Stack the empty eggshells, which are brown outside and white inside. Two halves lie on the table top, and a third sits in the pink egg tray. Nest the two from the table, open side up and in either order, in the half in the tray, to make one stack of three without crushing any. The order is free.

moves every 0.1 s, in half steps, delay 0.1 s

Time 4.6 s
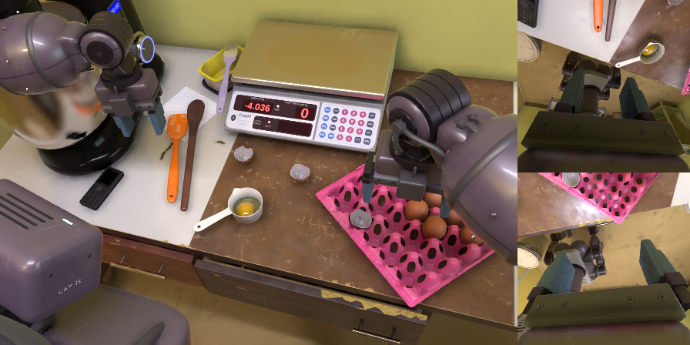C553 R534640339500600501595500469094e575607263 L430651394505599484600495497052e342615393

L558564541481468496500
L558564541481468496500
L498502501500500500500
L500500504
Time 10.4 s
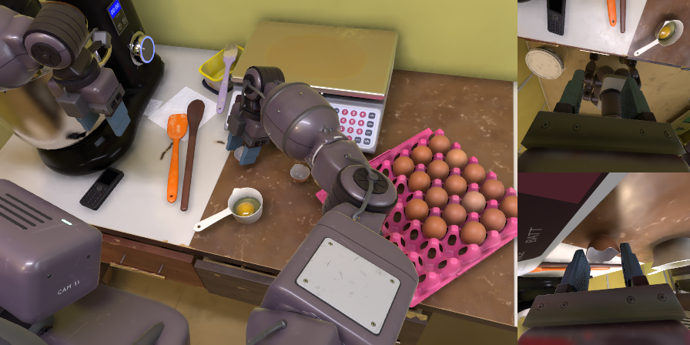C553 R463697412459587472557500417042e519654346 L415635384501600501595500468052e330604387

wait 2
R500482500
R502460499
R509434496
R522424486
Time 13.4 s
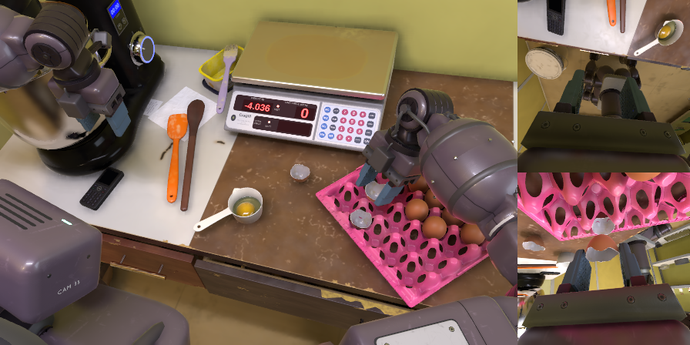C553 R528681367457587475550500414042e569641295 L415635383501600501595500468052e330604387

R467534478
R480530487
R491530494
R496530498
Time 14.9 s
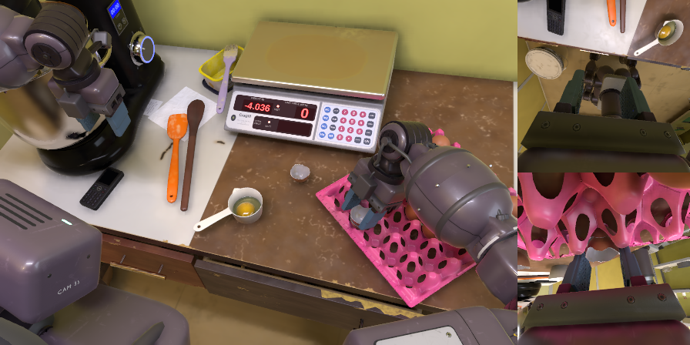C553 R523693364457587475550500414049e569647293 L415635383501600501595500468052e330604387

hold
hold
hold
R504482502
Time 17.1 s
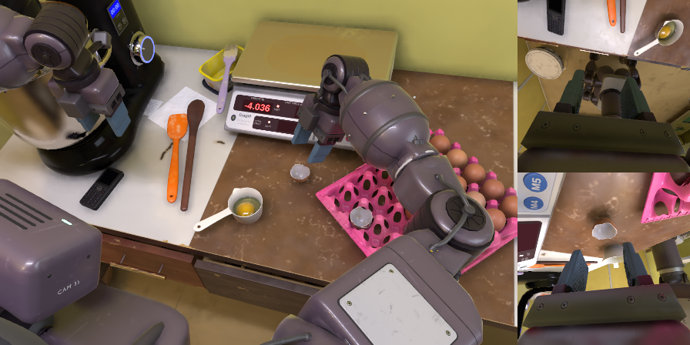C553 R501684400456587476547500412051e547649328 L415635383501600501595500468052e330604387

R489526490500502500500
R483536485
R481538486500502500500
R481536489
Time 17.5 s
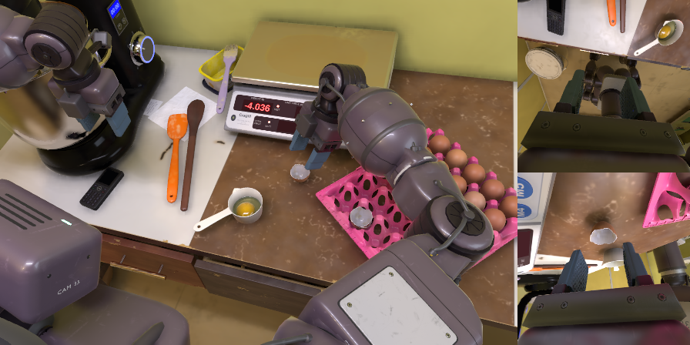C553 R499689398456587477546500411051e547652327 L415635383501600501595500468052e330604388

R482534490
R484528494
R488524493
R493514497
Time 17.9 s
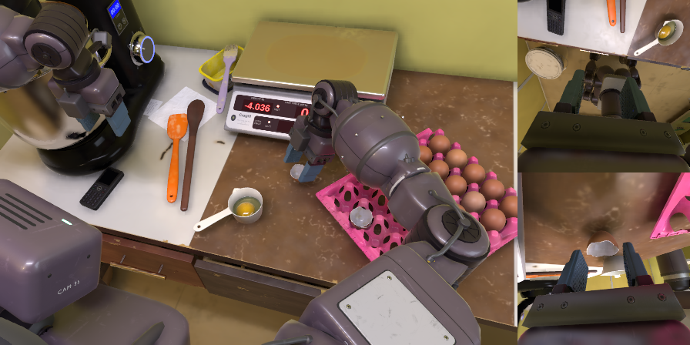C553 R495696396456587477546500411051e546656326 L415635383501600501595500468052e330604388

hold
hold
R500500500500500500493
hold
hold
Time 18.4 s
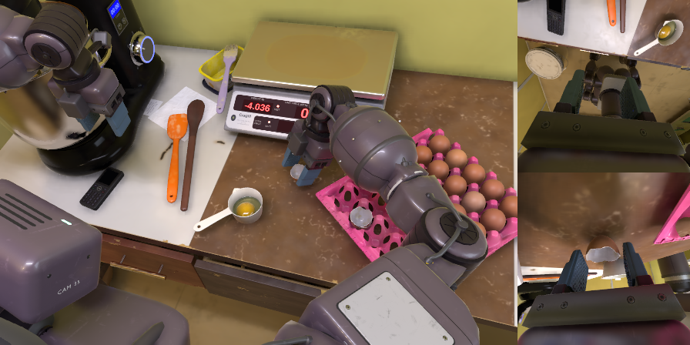C553 R495697396456587477546500411051e546656326 L415635383501600501595500468052e330604387

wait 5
R500500500500500500497
hold
hold
hold
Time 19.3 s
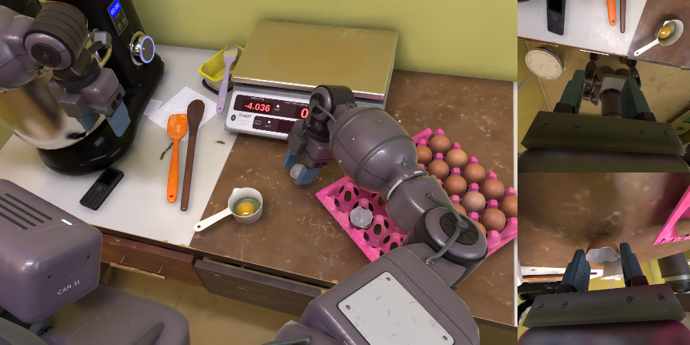C553 R495697396456587477546500411042e546656326 L415635383501600501595500468052e330604388

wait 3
R500482500
R502462499
R507436496
R517424486
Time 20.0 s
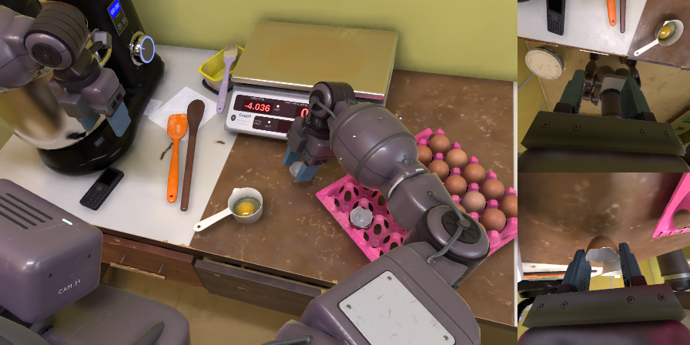C553 R495692396456587477546500411042e548653326 L415635383501600501595500468052e330604388

R541432471
R563454454501498502500
R577474443499496503500
R582484440
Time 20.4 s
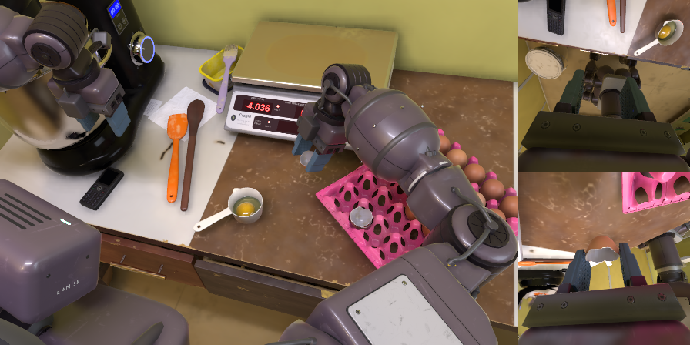C553 R505680389456587477547501412042e557647317 L415635383501600501595500468052e330604387

R582488440498496501500e551472431
R581490438
R577490443500496500500
R571492447
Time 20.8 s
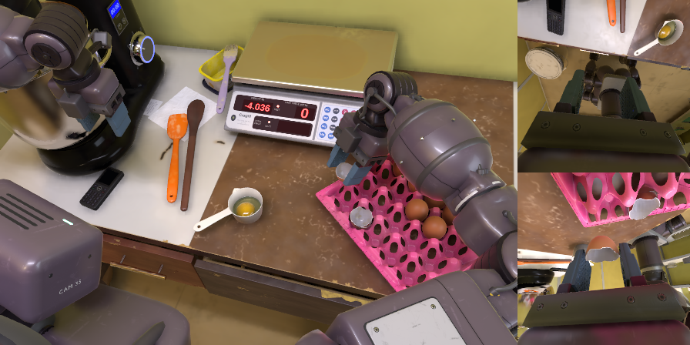C553 R521677376456586476549501413042e567642303 L415635383501600501595500468052e330604388

R553494461
R536496474
R517498489498498501500
R506500494
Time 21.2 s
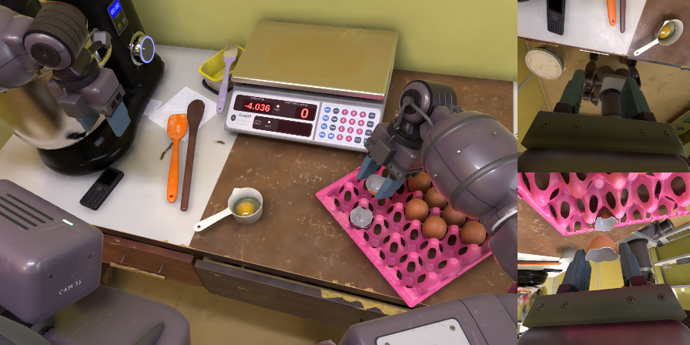C553 R532676369456586476550501413042e570639296 L415635383501600501595500468052e330604388

hold
R500500500499500498500
hold
hold
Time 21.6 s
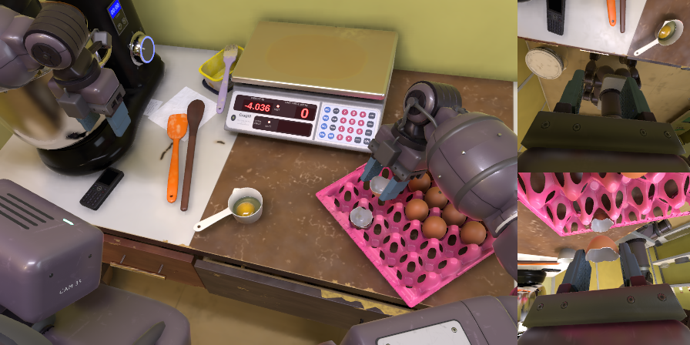C553 R532676369456586475550500414042e570639296 L415635383501600501595500468052e330604388

R488510493
R475520487
R464530481
R461532480502500499500
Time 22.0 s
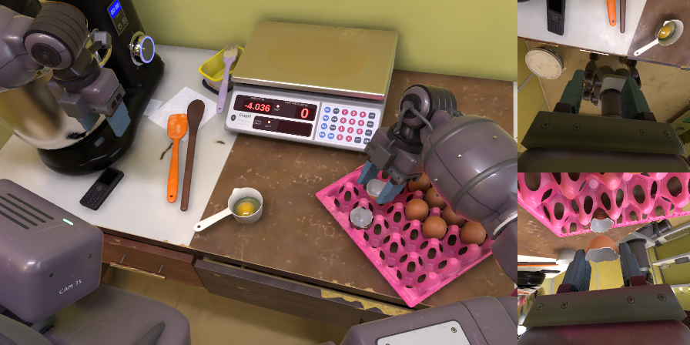C553 R529679367456586475550500414042e570640295 L415635383501600501595500468052e330604388

R469532482
R481528489
R491528497
R497530499
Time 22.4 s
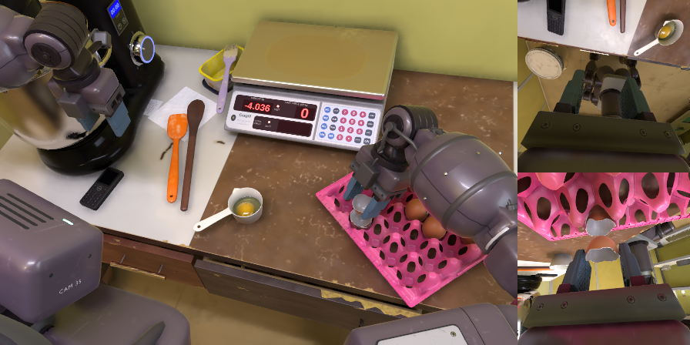C553 R523685364457587475550500414042e570643293 L415635383501600501595500468052e330604388

R500528500
R500522500
R500514500
hold
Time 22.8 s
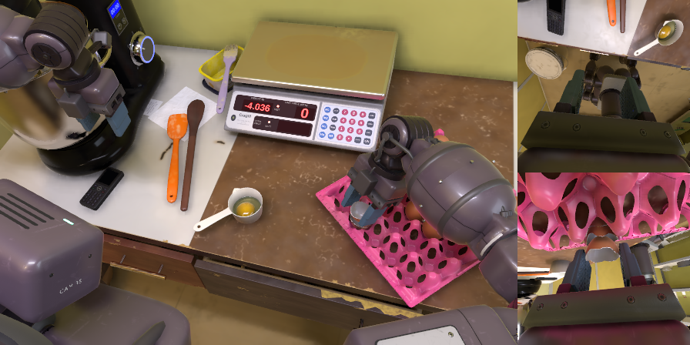C553 R523690364457587475550500414042e569646293 L415635383501600501595500468052e330604388

hold
hold
R500500500500500500510
hold
hold
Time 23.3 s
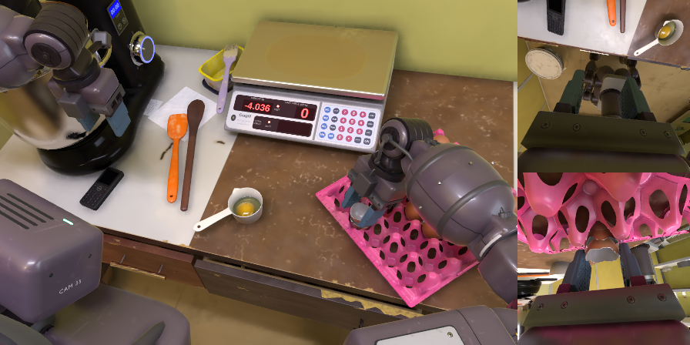C553 R523691364457587475550500414042e569646293 L415635383501600501595500468052e330604388

hold
hold
hold
R503488501
R508468505
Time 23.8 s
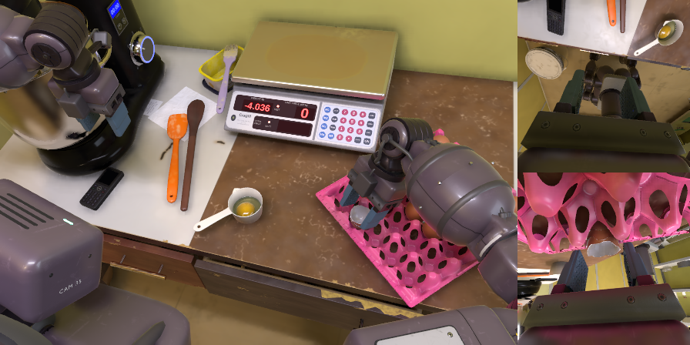C553 R523691364457587475550500414052e569645293 L415635383501600501595500468052e330604388

R519442511500500500508
R534422519
R545410526500500500522
R551412531
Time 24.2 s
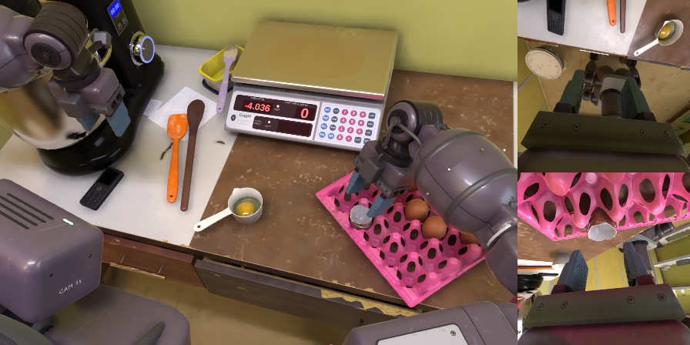C553 R528678367457587475550500414052e570639295 L415635383501600501595500468052e330604388

R547426529500500500524
R537446521
R521468510
R508486505
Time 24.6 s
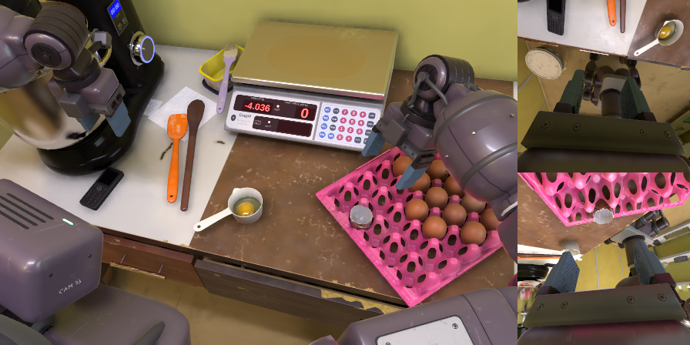C553 R537664372457587475550500414080e570634298 L415635383501600501595500468052e330604388

hold
hold
hold
hold
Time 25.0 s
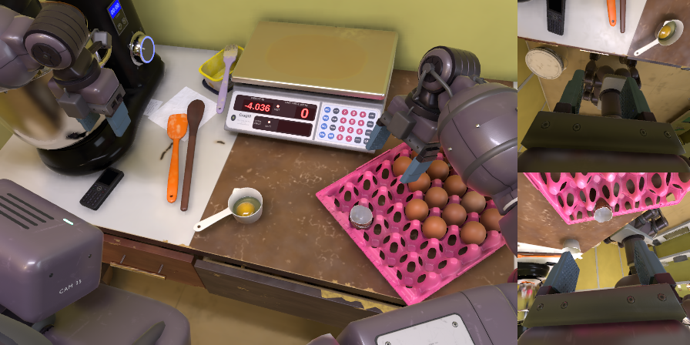C553 R537663372457587475550500414080e570634299 L415635383501600501595500468052e330604388

hold
hold
hold
hold
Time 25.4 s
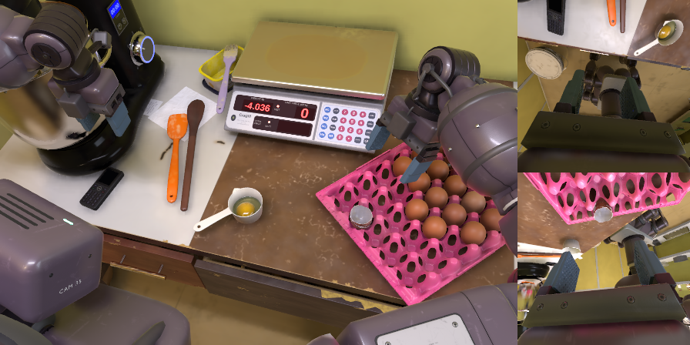C553 R537663372457587475550500414080e570634299 L415635383501600501595500468052e330604388

hold
hold
hold
hold
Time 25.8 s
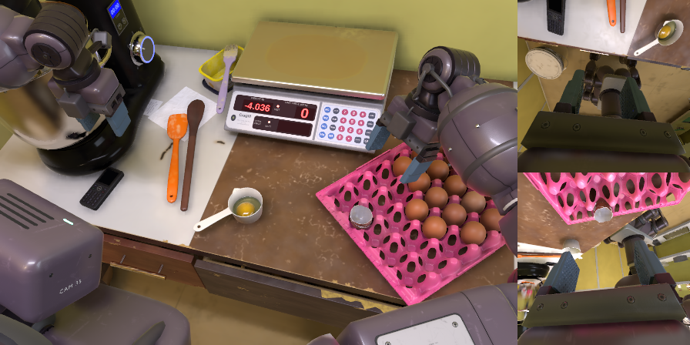C553 R537663372457587475550500414080e570634299 L415635383501600501595500468052e330604388

done
